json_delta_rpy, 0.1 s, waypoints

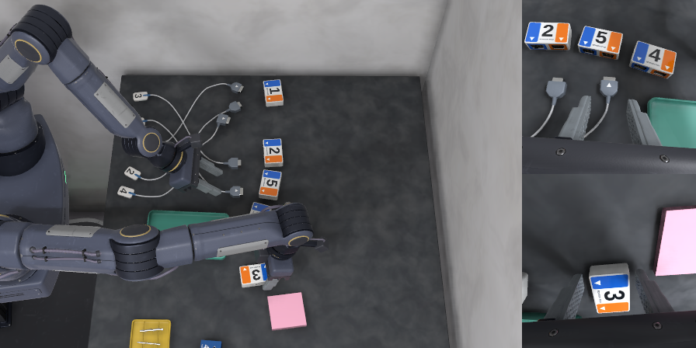R 625 -269 22, -26 0 -97, 0 -100 0, 60. L 540 -43 55, 66 -12 -74, -17 -98 0, 42. Camera 529 -966 1662, 6 50 -86, 99 -14 -1

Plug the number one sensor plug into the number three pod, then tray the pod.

{"right": {"position": {"x": 0.5, "y": 0.4, "z": -3.1}, "rotation": {"roll": 0.0, "pitch": -0.6, "yaw": 0.0}}, "left": {"position": {"x": 14.8, "y": -3.5, "z": -13.7}, "rotation": {"roll": -0.4, "pitch": -0.1, "yaw": -0.8}}}
